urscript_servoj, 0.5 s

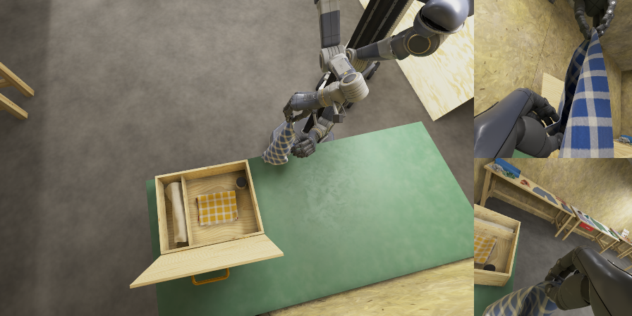R joints -59 57 16 62 -66 -110 78, 505 73 1250, 17 -10 -98, 57 -80 18, 0, tips 15 43 123, 21 57 126, 5 53 125, -12 50 121, -28 52 110. L joints 93 -32 -44 54 126 -71 -125, 482 111 1033, 92 -34 -19, -36 -60 -71, 18, tips 15 -31 124, 21 -63 125, 4 -64 125, -13 -64 122, -27 -66 109. Torso joints 840. Base. Camera 984 304 2060, -26 -29 -92, -74 67 0
servoj([-1.0349, 0.9918, 0.2784, 1.0806, -1.1591, -1.9122, 1.3544]) # right
rq_move(255) # right
set_thumb([0.015, 0.043, 0.123]) # right
set_index([0.021, 0.057, 0.126]) # right
set_middle([0.005, 0.053, 0.125]) # right
set_ring([-0.012, 0.050, 0.121]) # right
set_little([-0.028, 0.052, 0.110]) # right
servoj([1.6319, -0.5525, -0.7748, 0.9487, 2.1915, -1.2381, -2.1809]) # left
rq_move(207) # left
set_thumb([0.015, -0.031, 0.124]) # left
set_index([0.021, -0.063, 0.125]) # left
set_middle([0.004, -0.064, 0.125]) # left
set_ring([-0.013, -0.064, 0.122]) # left
set_little([-0.027, -0.066, 0.109]) # left
set_torso([0.840])
set_base([0.000, 0.000, 0.0000])

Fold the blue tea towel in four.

set_thumb([0.018, 0.058, 0.116]) # right
set_index([0.020, 0.044, 0.121]) # right
set_middle([0.004, 0.050, 0.123]) # right
set_little([-0.028, 0.053, 0.110]) # right
rq_move(202) # left
set_thumb([0.015, -0.030, 0.124]) # left
set_index([0.021, -0.064, 0.125]) # left
set_middle([0.004, -0.064, 0.126]) # left
set_little([-0.027, -0.067, 0.109]) # left
set_base([0.000, 0.000, -0.0004])
